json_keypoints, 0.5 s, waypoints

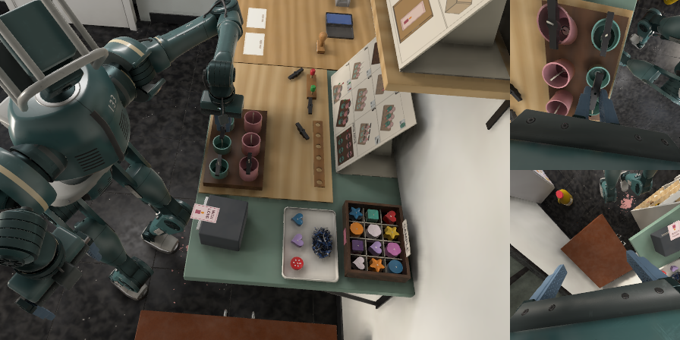R 357 -323 317, 0 0 -100, 0 100 0, 110. L 322 248 129, 0 1 -100, -94 -35 0, 16. Base. Camera 719 -362 1031, -23 49 -84, 88 48 4
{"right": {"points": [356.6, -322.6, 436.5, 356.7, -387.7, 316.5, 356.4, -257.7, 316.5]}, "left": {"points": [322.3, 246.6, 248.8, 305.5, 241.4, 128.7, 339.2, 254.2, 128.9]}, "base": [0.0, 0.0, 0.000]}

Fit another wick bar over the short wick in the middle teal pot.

{"right": {"points": [356.5, -322.4, 436.6, 356.6, -387.4, 316.6, 356.2, -257.4, 316.5]}, "left": {"points": [319.7, 240.4, 233.2, 306.1, 234.4, 113.2, 333.3, 246.9, 113.3]}, "base": [-0.1, 0.2, 0.000]}
